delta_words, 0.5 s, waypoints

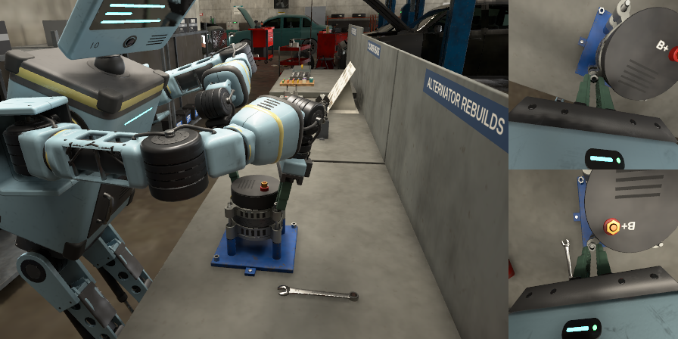R 54 394 755, -21 98 0, -2 0 100, 12. L -57 393 885, 21 98 1, 3 0 -100, 12. Base. Camera 1397, -1 38 92, 100 2 0

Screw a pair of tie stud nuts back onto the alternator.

R left 1 down 4 near 4 cw 22 close 12 L right 2 down 4 away 3 cw 22 close 11
